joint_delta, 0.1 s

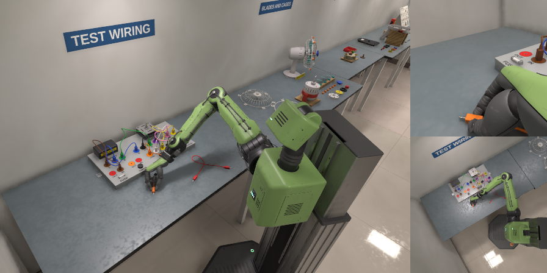R joints -38 101 114 1 135, 459 -295 14, 9 63 -77, 99 -14 0, 0, tips 16 35 124, 16 57 125, 7 44 70, -10 41 62. Torso joints 498. Base. Camera 507 549 957, -24 -76 -61, -97 23 9

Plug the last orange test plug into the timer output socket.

R500499499501499500t500512496i502487495m500500497r500500497 B500500500
